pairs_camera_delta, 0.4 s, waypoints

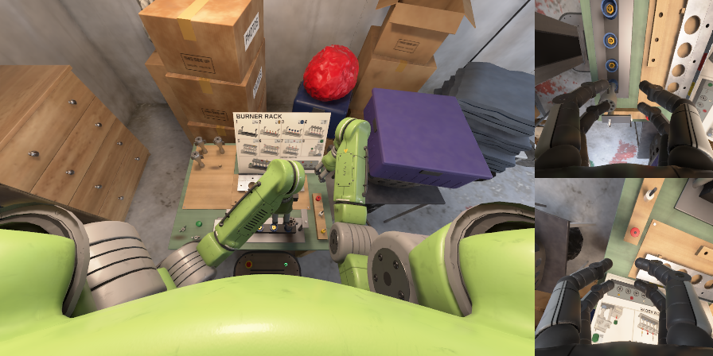R 247 -14 742, 0 47 88, -94 31 -17, 30, tips 18 -23 147, 18 23 146, -18 23 146, -18 -23 147. L 44 113 637, 2 46 89, 0 -89 46, 42, tips 18 29 147, 18 -29 147, -18 -29 147, -18 29 147. Base. Head 0 62. Camera 802, 0 -47 -88

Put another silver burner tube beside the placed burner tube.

R: position x=+0 y=+0 z=+0 rotation rx=+0.0 ry=+0.1 rz=+0.0 grip=-1 index index_x=+0 index_y=+0 index_z=+0 middle middle_x=+0 middle_y=+0 middle_z=+0 ring ring_x=+0 ring_y=+0 ring_z=+0 | L: position x=-115 y=-73 z=+53 rotation rx=-0.1 ry=-1.8 rz=-1.9 grip=+1 thumb thumb_x=+0 thumb_y=+0 thumb_z=+0 index index_x=+0 index_y=+0 index_z=+0 middle middle_x=+0 middle_y=+0 middle_z=+0 ring ring_x=+0 ring_y=+0 ring_z=+0 | base forward=+0 left=+0 turn_left=+0.0
